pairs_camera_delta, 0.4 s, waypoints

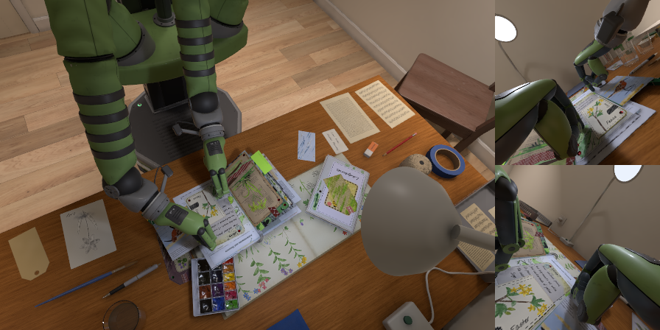R -94 193 685, 33 68 65, 81 15 -56, 0, tips 22 48 91, 15 41 143, 7 34 81. L -76 79 762, 9 84 53, -30 -49 82, 0, tips 22 -48 92, 15 -41 144, 7 -34 81. Camera 734, 10 -48 -87

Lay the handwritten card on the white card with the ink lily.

R: position x=+0 y=+0 z=+0 rotation rx=+0.0 ry=-0.1 rz=+0.1 thumb thumb_x=+0 thumb_y=+0 thumb_z=+0 index index_x=+0 index_y=+0 index_z=+0 middle middle_x=+0 middle_y=+0 middle_z=+0 | L: position x=+2 y=+4 z=-1 thumb thumb_x=+0 thumb_y=+0 thumb_z=+0 index index_x=+0 index_y=-1 index_z=+0 middle middle_x=+0 middle_y=+0 middle_z=+0
